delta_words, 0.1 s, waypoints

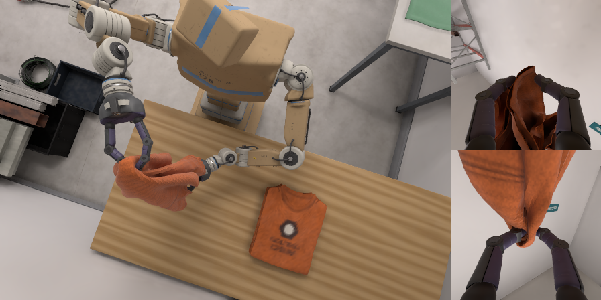R -192 516 21, 21 0 -98, 98 0 21, 2, tips 0 -4 146, 0 14 147. L -194 984 -29, -88 -17 -45, 45 0 -89, 30, tips 0 23 146, 0 -23 146. Base. Camera 1216, 0 99 10, 100 0 0

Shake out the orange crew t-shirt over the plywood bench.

R right 0 tipaway 0 close 2t500530479i500454468 L right 0 tipaway 0 close 6t500497500i500504500 B501500499
